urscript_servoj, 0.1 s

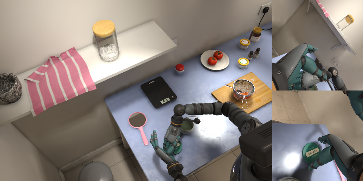R joints 22 49 -25 96 87 -79 -67, 386 -203 44, 0 0 -100, 8 100 1, 96, tips 15 -12 123, 21 106 124, 4 106 125, -13 107 122, -28 104 102. L joints 37 26 -66 113 -14 -24 148, 424 -142 254, 3 -100 0, -100 -3 0, 96, tips 15 12 123, 21 -106 124, 4 -106 125, -13 -107 122, -28 -104 102. Torso joints 712. Camera 336 375 1351, 23 -54 -81, -95 -29 -7
servoj([0.3784, 0.8571, -0.4423, 1.6679, 1.5101, -1.3822, -1.1643]) # right
rq_move(0) # right
set_thumb([0.015, -0.012, 0.123]) # right
set_index([0.021, 0.106, 0.124]) # right
set_middle([0.004, 0.106, 0.125]) # right
set_ring([-0.013, 0.107, 0.122]) # right
set_little([-0.028, 0.104, 0.102]) # right
servoj([0.6523, 0.4497, -1.1512, 1.9787, -0.2523, -0.4230, 2.5777]) # left
rq_move(0) # left
set_thumb([0.015, 0.012, 0.123]) # left
set_index([0.021, -0.106, 0.124]) # left
set_middle([0.004, -0.106, 0.125]) # left
set_ring([-0.013, -0.107, 0.122]) # left
set_little([-0.028, -0.104, 0.102]) # left
set_torso([0.712])

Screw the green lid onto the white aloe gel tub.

servoj([0.3780, 0.8587, -0.4412, 1.6722, 1.5111, -1.3832, -1.1609]) # right
